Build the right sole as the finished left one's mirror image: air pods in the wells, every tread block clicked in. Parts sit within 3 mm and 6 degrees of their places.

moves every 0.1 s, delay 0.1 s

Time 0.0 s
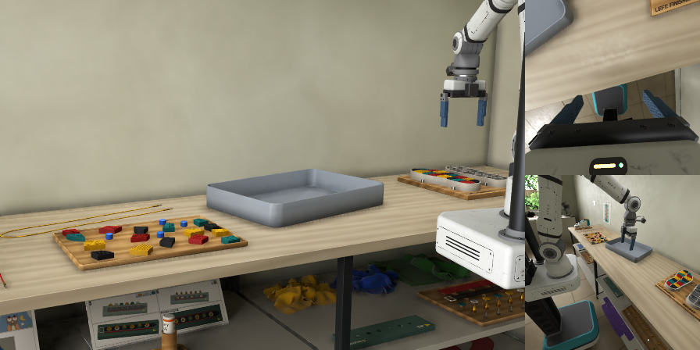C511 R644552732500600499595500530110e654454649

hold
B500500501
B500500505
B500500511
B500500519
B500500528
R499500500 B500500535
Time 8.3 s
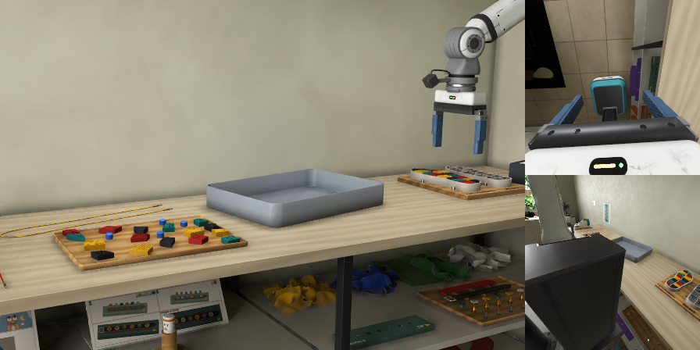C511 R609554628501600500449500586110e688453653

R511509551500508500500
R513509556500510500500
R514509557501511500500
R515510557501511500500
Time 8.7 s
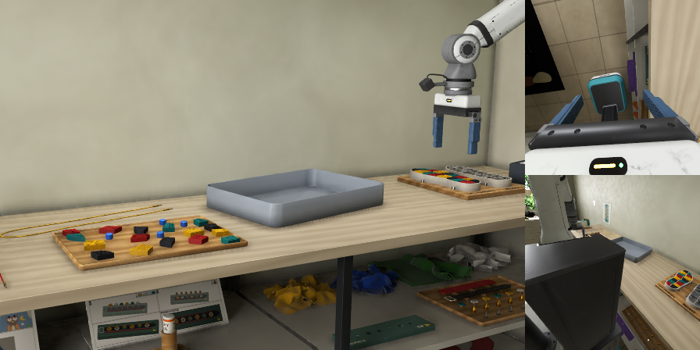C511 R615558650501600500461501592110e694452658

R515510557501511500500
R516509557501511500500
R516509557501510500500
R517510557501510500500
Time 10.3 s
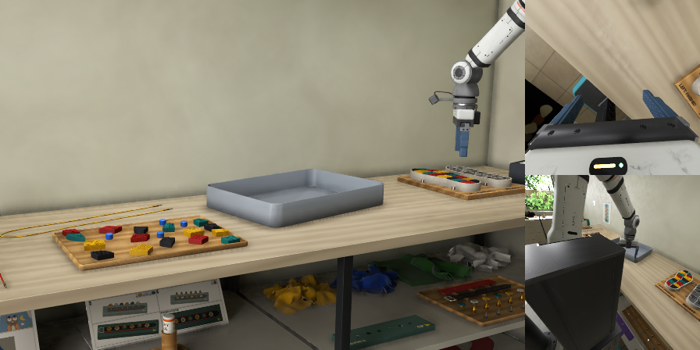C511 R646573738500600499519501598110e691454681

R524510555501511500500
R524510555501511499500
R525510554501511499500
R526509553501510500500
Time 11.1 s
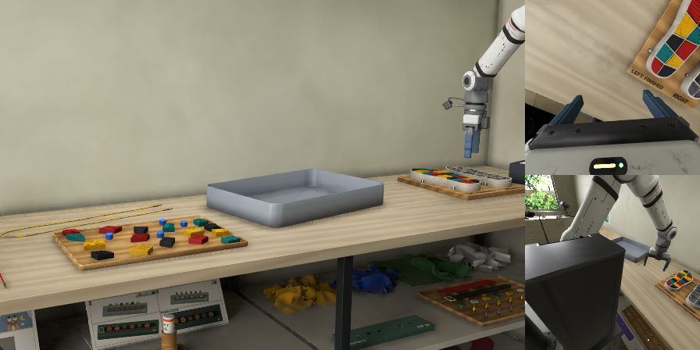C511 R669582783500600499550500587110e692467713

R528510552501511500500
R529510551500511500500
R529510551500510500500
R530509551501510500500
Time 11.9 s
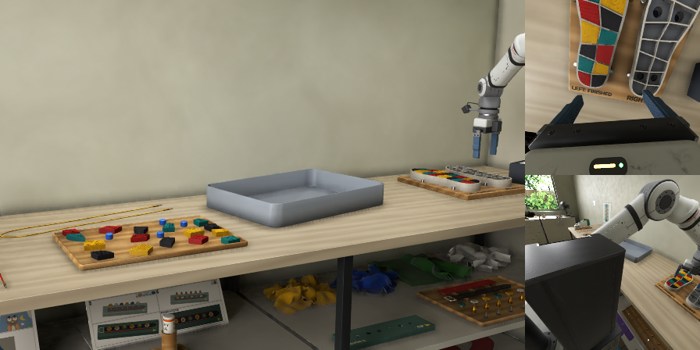C511 R693589822499600500572501569110e700488737

R527512541500510500500
R521515532500510500500
R514517520501508500500
R507516511501506500500
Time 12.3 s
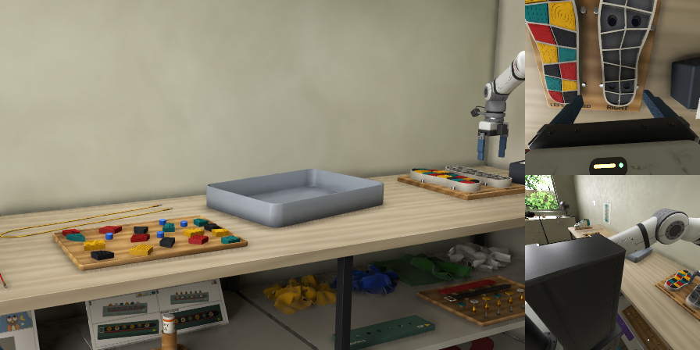C511 R703594838500600499582500557110e705504749

R503511505501504500500
R501507502
R500503500
hold
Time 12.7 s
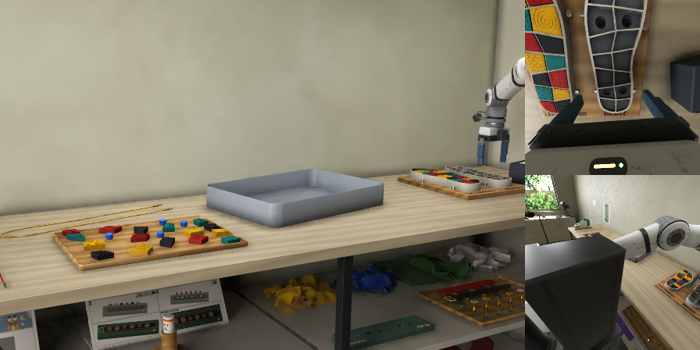C511 R705598840500600500584500554110e706510751

R500500500
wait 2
R499505504
R499510508
R499519509
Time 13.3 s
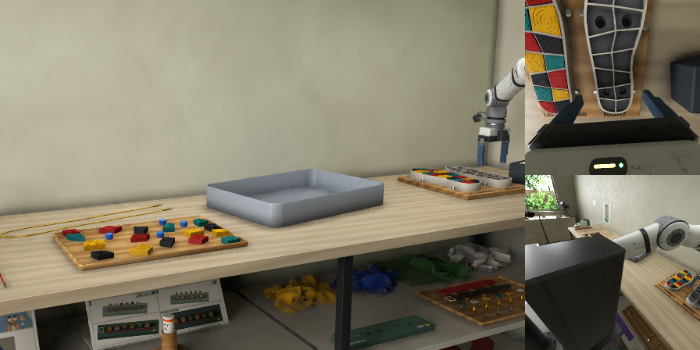C511 R705600841500600500584500554110e706513753

R499524506
R499529502
R499529501
R500522500
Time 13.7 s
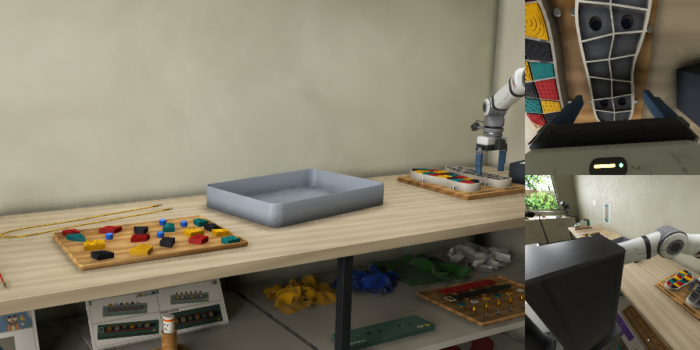C511 R704610843500600500584500554110e706520755

R500512500
R500505500
hold
R500500500
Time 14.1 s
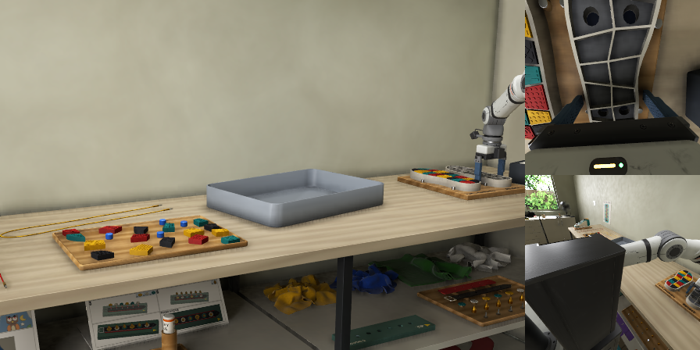C511 R704615843500600500584500554110e706522756

hold
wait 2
R500500500500500500466
hold
hold
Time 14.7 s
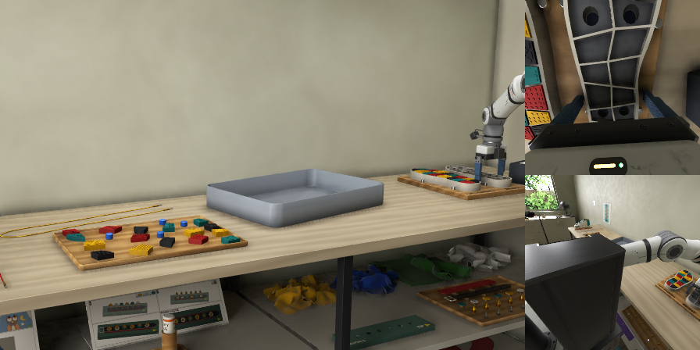C511 R704615843500600500584500554108e706522756

hold
hold
hold
hold
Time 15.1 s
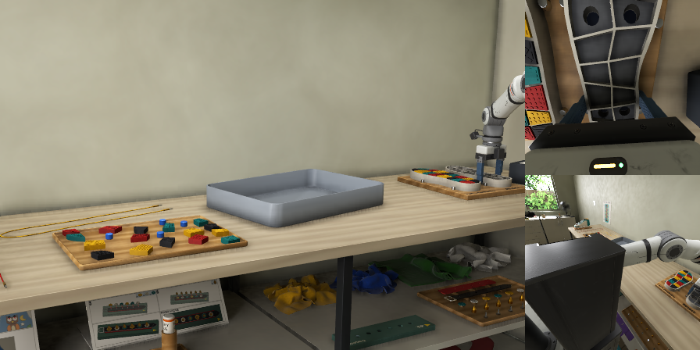C511 R704615843500600500584500554087e706522756

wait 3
R500499498
R498499495
R496499490
R494499484
R490499479
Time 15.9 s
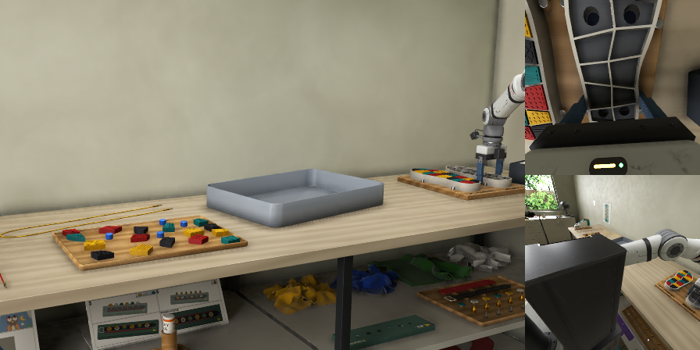C511 R704615841500600501585500553088e706518755

R488499475
R486499472498496499500
R485499469
R483500466498495499500
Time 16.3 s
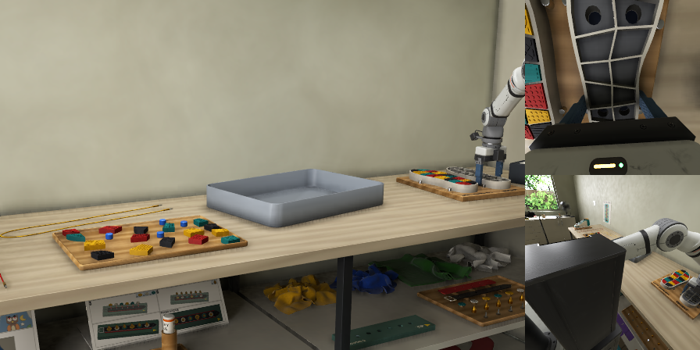C511 R701615834500600501586500552088e704511752

R481499462499496500500
R480499461499494500500
R479499460
R479499458
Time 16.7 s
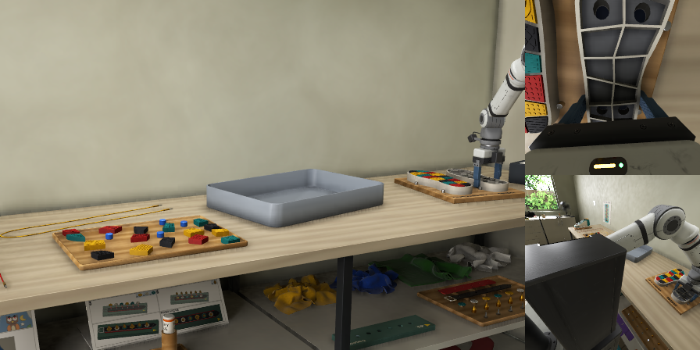C511 R695615822500600501585500552090e701501746

R481499460498493500500
R483499461
R483499461498493500500
R482499462
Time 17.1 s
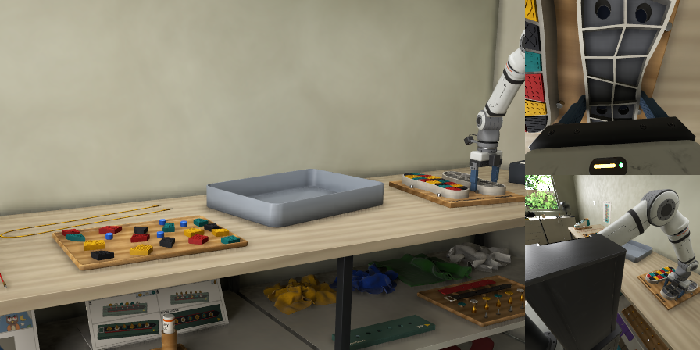C511 R687615806500600502584499554090e696489738

R483499464498494500500
R484499466498494500500
R485499467498494500500
R486500470498493500500
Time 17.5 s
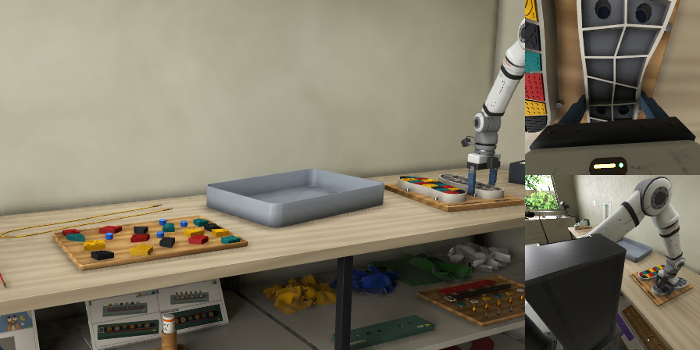C511 R682615794500600502584499555090e694485734

R488500473
R490500477
R491500480
R493500484
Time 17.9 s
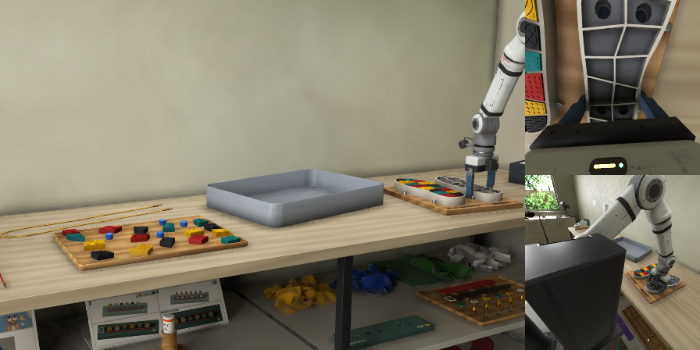C511 R677615785500600502583499556090e691481730

R495500489
R498500494498496500500
R499500498498498500500
hold
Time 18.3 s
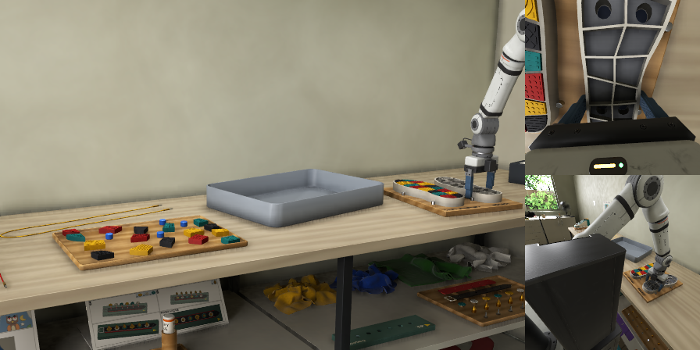C511 R676615782500600501582499557090e690480728

hold
R500500500500500500500
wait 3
R500500500500500500500
hold
hold
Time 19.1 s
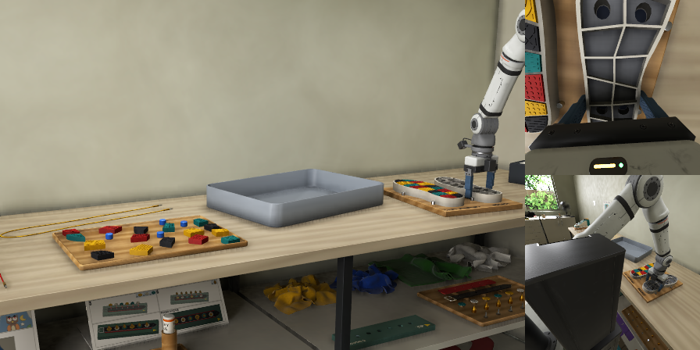C511 R676615782500600501583500556090e690480728

hold
R500500500500500500515
hold
hold
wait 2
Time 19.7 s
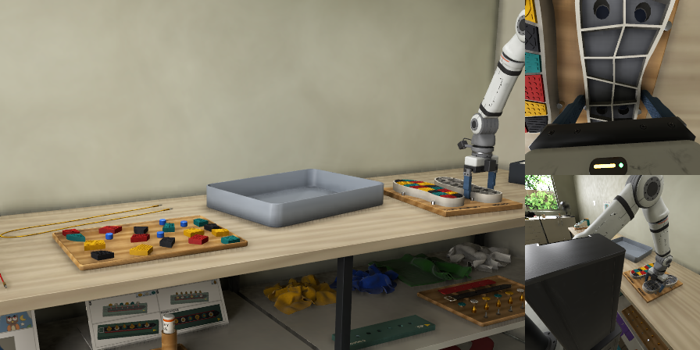C511 R676615782500600501583500556105e690480729

R500495499499498500500
R500489498499497500500
R500482499
R500478499500499500500
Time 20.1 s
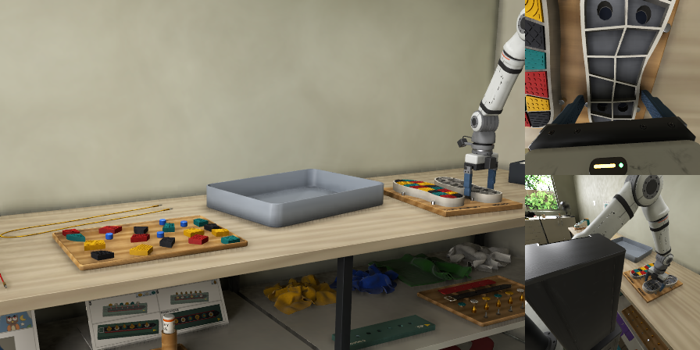C511 R676612781500600500582500558105e690479727

R500481500
hold
R500498500
hold
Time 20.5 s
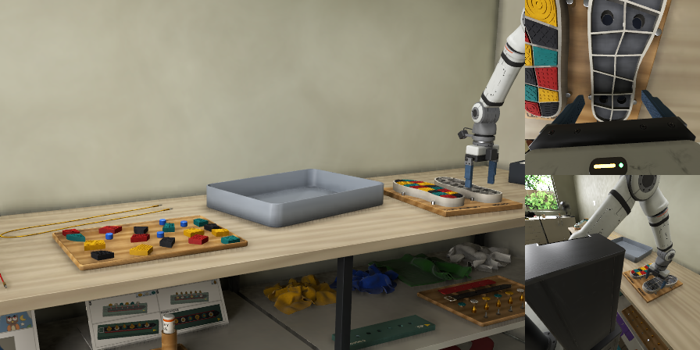C511 R676606781500600500581500558105e691476724

R500499500500500500460
R499494500500500500460
R498485500500500500460
R493474498500500500460
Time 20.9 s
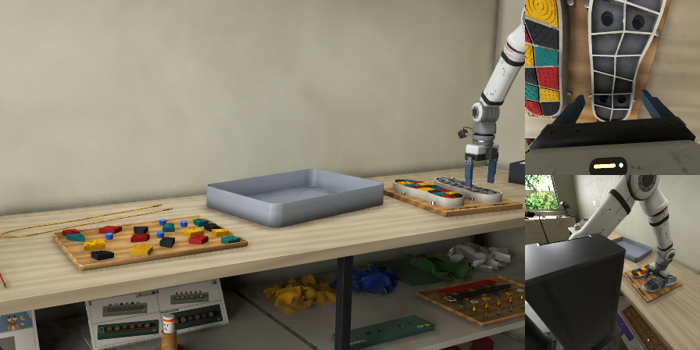C511 R676605781500600500581500558099e691475723

R485467495500500500460
R475468493500501500460
R467475491500501500460
R462484489500501500463
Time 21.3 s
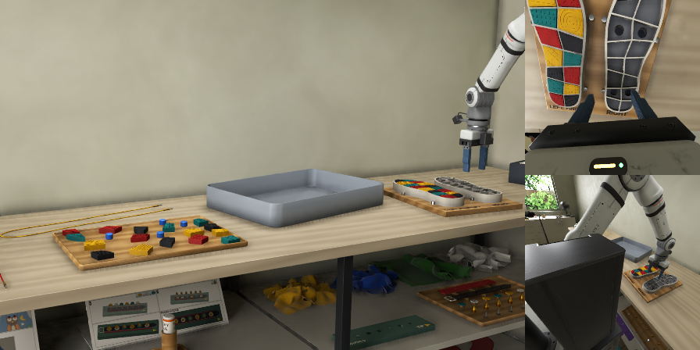C511 R666591779500600500582500557058e689469714

R459491488500501500500
R468496490
R484498496
hold
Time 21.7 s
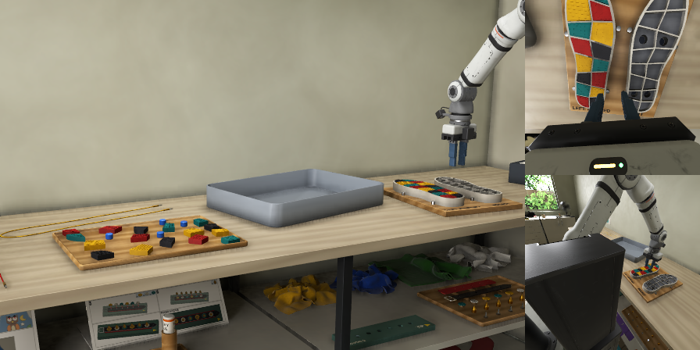C511 R654589775501600501582499557030e684469712

R501500500
hold
B503500500
B510500500
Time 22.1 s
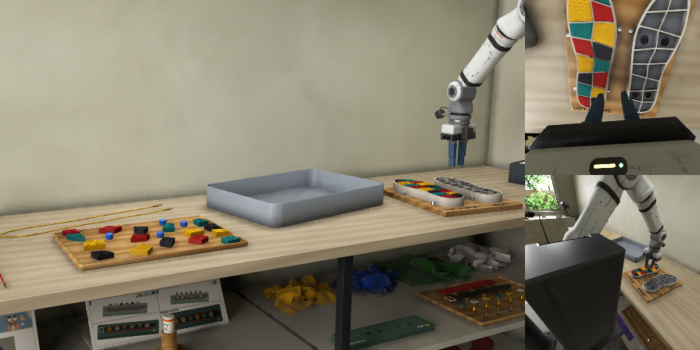C511 R654589775500600500582500557030e684469711

B521500500
B531500500
B539500501
B546500501
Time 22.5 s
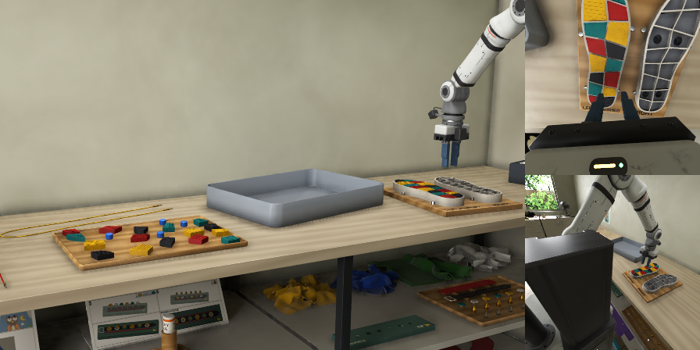C511 R646589770500600500582500557030e678469707

B552500501
B555500501
B556500501
B554500501
